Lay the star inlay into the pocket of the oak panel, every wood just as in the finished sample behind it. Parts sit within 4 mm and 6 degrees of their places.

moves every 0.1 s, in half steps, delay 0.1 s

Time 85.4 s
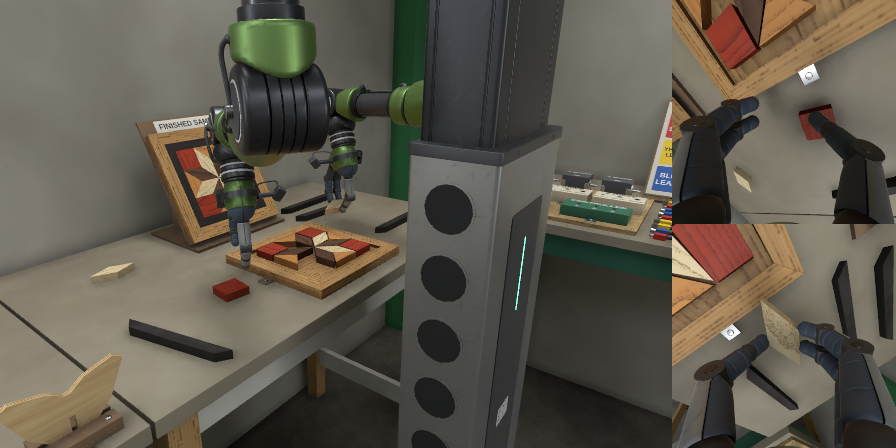C520 R500585536491597524463474589031t500475645i512523647m488524647e559513479 L455588467495597524523524406054t500536645i512465647m488465647e485514392

R433500391467586497500 L484498466490588502500
R434500395464584502500 L487500468484586503500
R434500395466584506500 L487502468479584506500
R436502395475584506500 L489508469475580510500
R439506399483582507500 L489512471476576514500
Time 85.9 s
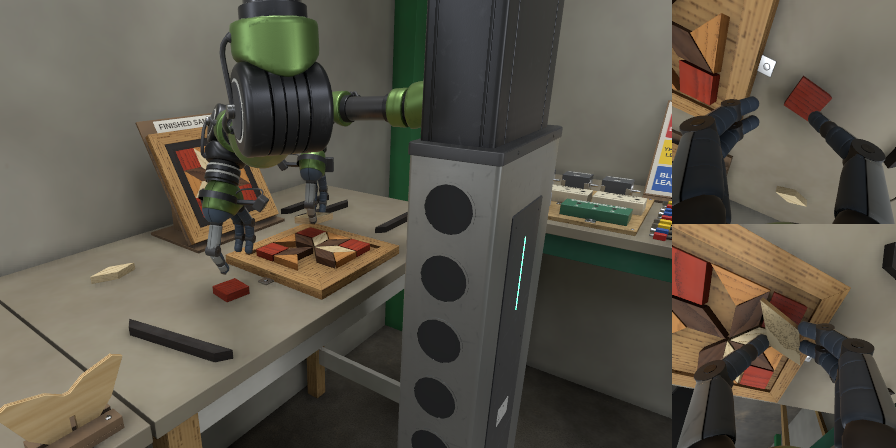C520 R486586514502600506521494597031t500475645i512523647m488524647e560513482 L452588460506599514463515408054t500536645i512465647m488465647e486513390

R449514411491570506500 L492520475482566513500
R460524428495556505500 L492526479486552511500
R474528454498536502500 L496528487491534508500
R486526474498520502500 L499526494
R494518491 L500518500499506504500
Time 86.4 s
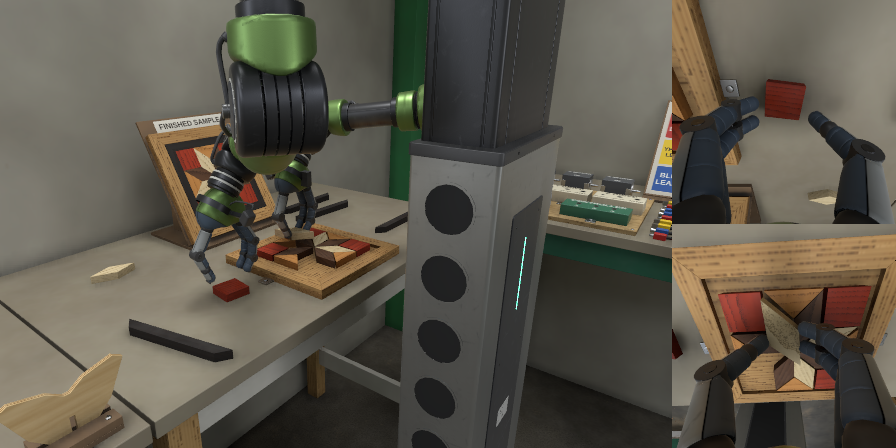C520 R477589499501600501559499581031t500475645i512523647m488524647e565512484 L450593455501600500429501430054t500536645i512465647m488465647e485513388

hold
hold
L502498498500500500500
L502498498
hold
hold
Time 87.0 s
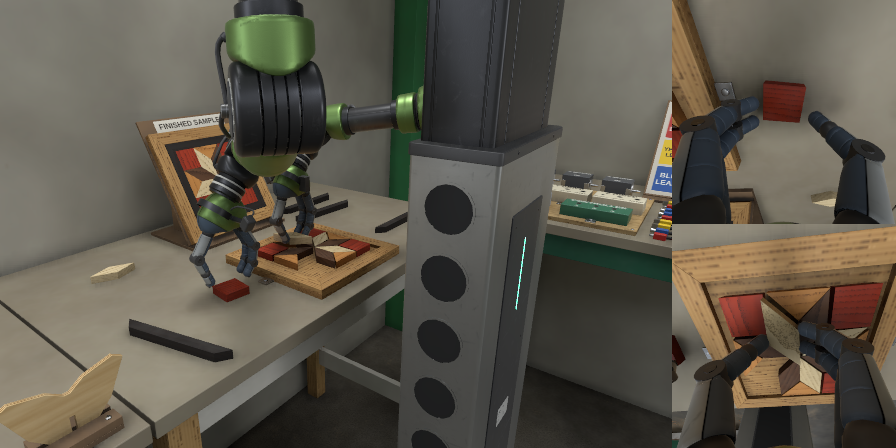C520 R476591498500600500561500579031t500475645i512523647m488524647e565512484 L450594455500600499428500431054t500536645i512465647m488465647e485513388

R500502498500502500500 L502506502t500503500i500497500m500497500
R500506500 L502512502
R500510500 L502520502
R502510500 L502524500
R502508500 L502522500
L502516500
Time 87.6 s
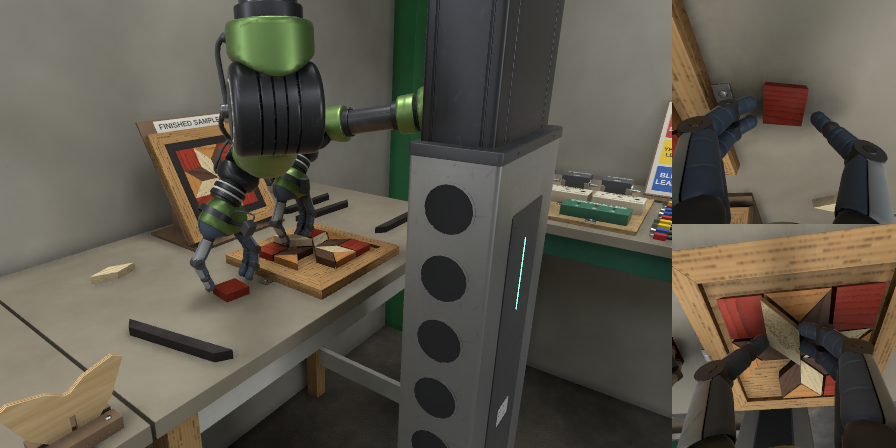C520 R476592498500600500562500579031t500475645i512523647m488524647e565512484 L450597456500600499428500431059t500539645i512462647m488462646e484513390

R500502498 L502510500502500502500
hold
hold
R502500500 L502498498500500500500
hold
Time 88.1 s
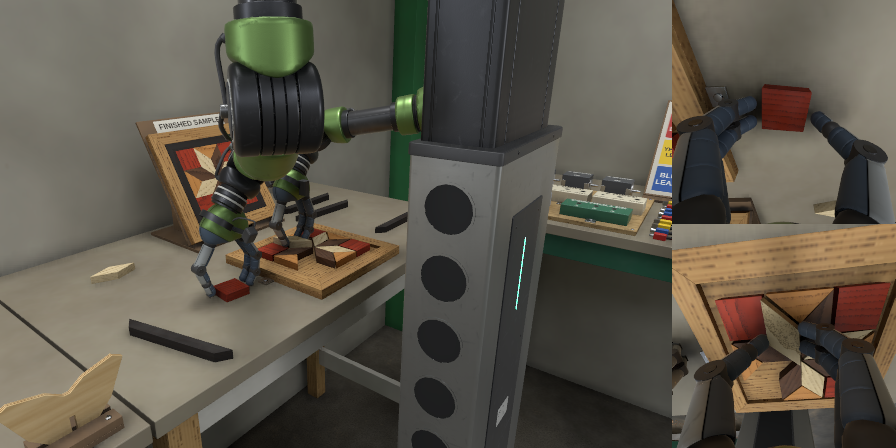C520 R476593498500600500562500579031t500475645i512523647m488524647e565512484 L450600456500600500428500431060t500539645i512462647m488462646e484513390

hold
R502502500t500503499i500497499m500498499 L500500498t500492500i500509500m500508500
Rt500499500i500499500m500499500 L500502500t500488500i500512500m500512500
Rt500498500i500502500m500502500 Lt500488500i500512500m500512500
R500498500t500497500i500503500m500503500 Lt500497499i500502499m500502499
R500484502500502500500t500497500i500504500m500504500 Lt500497499i500502499m500501499
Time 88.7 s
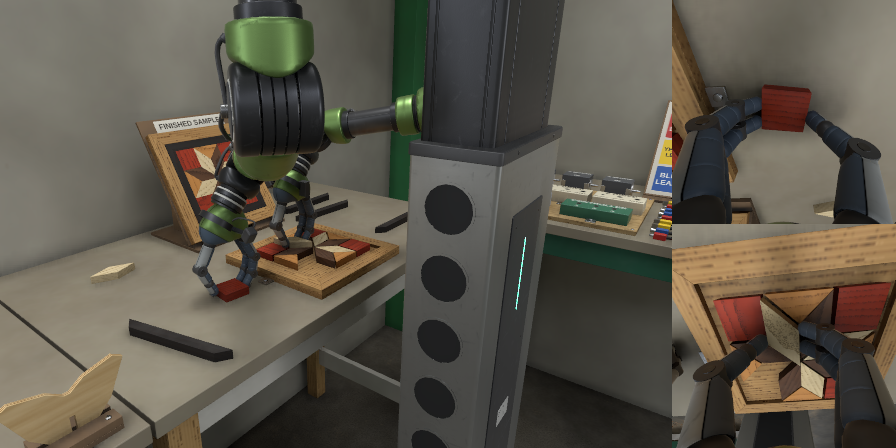C520 R476594498500600500562500579033t500474645i512524647m488524647e565512484 L450600456500600500428500431046t500532646i512469647m488469647e484513390

R502470510500506500500i500504500
R504466536500518500500 Lt500495499i500504499m500504499
R505470566500532500500 L502498498m500504500
R505482601500548500500 L502484498
R504490623502558500500 L504468499500502500500
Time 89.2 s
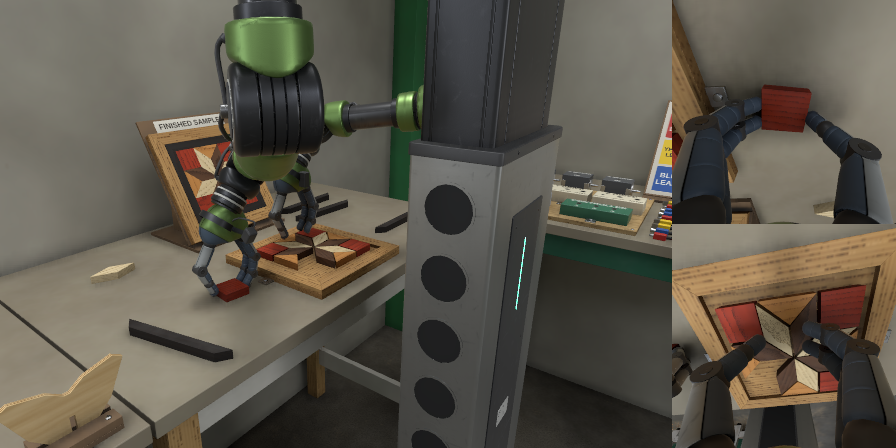C520 R477589503500600500568500573040t500471645i512529647m488528647e565512483 L450600456500600500428500431046t500532645i512469647m488469646e484513390

R506496637502564500500 L513446506500512500500
R507498641502568500500i500499500 L528434512500528500500
R507498643502568500500 L550438522500548500500
R508498645502568500500 L568450529500566500500
R508498645502568500500 L581468533500578500500
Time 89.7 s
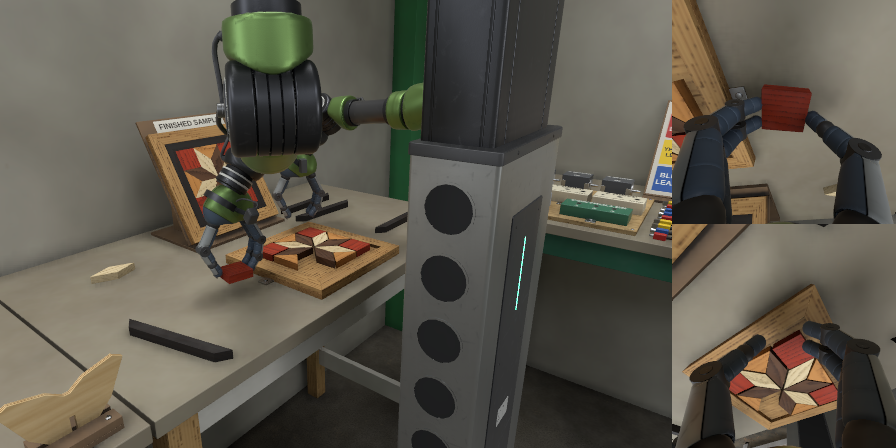C520 R477588530500600499593500537040t500471645i512528647m488528647e557513482 L453590457500600500420500440046t500532645i512469647m488469647e484513386

R508500645502568500500 L585480537500582500500
R508500645502568498500 L585490537500584498500
R505500643502568498500 L585496537500584498500
R505498643502568500500 L585500537500584498500
R505498643502568500500 L585502537500584498500
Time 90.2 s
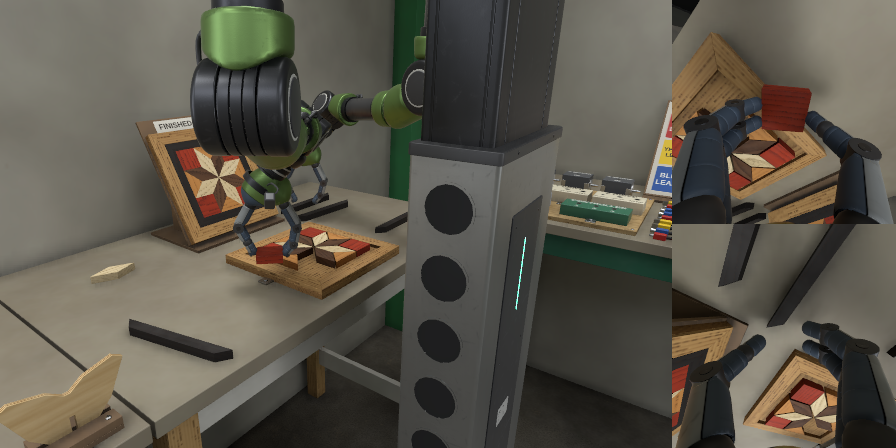C520 R479588560500600499599500489040t500471645i512528647m488528647e547514491 L470585465500600499400499494046t500532645i512469647m488469647e478512382

R507502639504566499500 L583506535502582498500
R505510629504562499500 L579510534502576498500
R505520605504550499500 L567516527502566498500
R503530579502538500500 L554522521502552500500
R502532546502522500500 L535524513500534500500
